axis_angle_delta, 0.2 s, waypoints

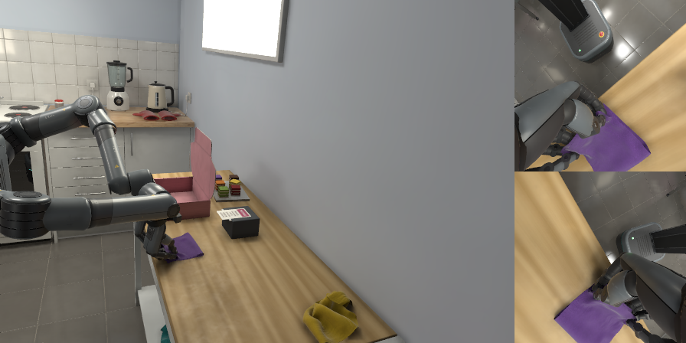R 655 -82 829, 57 43 -70, -62 -33 -71, 0, tips 16 41 124, 24 51 125, 6 51 126, -13 48 121. L 613 19 829, 71 5 -71, 69 18 70, 0, tips 18 -47 119, 25 -60 124, 6 -58 124, -13 -55 121. Base. Camera 672 -1138 1478, 21 92 -32, 98 -19 9

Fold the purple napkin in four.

right position: -0.2 0.4 -0.1; thumb: 0.6 3.3 -1.7; index: -0.2 -2.0 -1.0; middle: 0.0 -1.4 -0.7; ring: 0.0 0.0 0.0
left position: -0.2 0.3 -0.1; thumb: 0.3 -1.7 -0.9; index: -0.1 1.4 -0.6; middle: 0.0 0.8 -0.4; ring: 0.0 -0.1 0.0
base: 0.0 0.0 0.0
